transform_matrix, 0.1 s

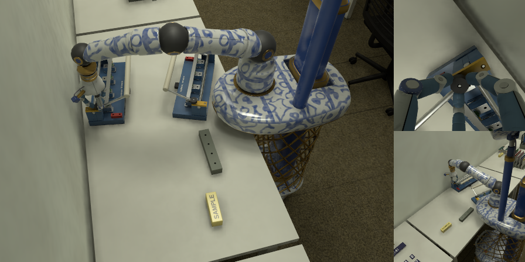R 661 -83 108, 1 -1 -100, 30 -95 1, 22, tips 0 -19 146, 17 9 146, -18 9 146. Base. Camera 528 944 1158, -15 -60 -78, -97 25 0
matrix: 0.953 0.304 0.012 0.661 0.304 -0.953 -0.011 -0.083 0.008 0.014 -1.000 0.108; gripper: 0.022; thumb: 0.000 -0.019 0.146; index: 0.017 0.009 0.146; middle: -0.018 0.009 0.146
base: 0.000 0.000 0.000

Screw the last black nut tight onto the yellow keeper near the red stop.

matrix: 0.950 0.311 0.014 0.662 0.311 -0.950 -0.012 -0.083 0.009 0.016 -1.000 0.108; gripper: 0.025; thumb: 0.000 -0.021 0.146; index: 0.018 0.011 0.146
